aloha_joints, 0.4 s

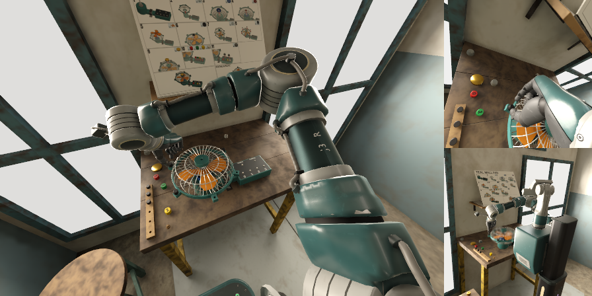R joints 112 18 -105 107 77 -94 116, 467 16 142, 0 -1 -100, 87 -50 0, 9, tips 15 30 124, 15 64 126, 6 43 74, -10 41 63, -22 39 57. Torso joints 563. Base. Head -21 43. Camera 70 -31 499, 71 -26 -66, -36 -93 -2
[1.947, 0.314, -1.830, 1.866, 1.338, -1.635, 2.024, 0.09, 0.015, 0.030, 0.124, 0.015, 0.064, 0.126, 0.006, 0.043, 0.074, -0.010, 0.041, 0.063, -0.022, 0.039, 0.057, 0.563, 0.000, 0.000, 0.000, -0.364, 0.759]

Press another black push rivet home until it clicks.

[1.930, 0.329, -1.841, 1.839, 1.313, -1.613, 1.992, 0.09, 0.015, 0.030, 0.124, 0.015, 0.063, 0.126, 0.006, 0.043, 0.073, -0.010, 0.041, 0.066, -0.022, 0.039, 0.059, 0.562, 0.000, 0.000, 0.000, -0.364, 0.759]
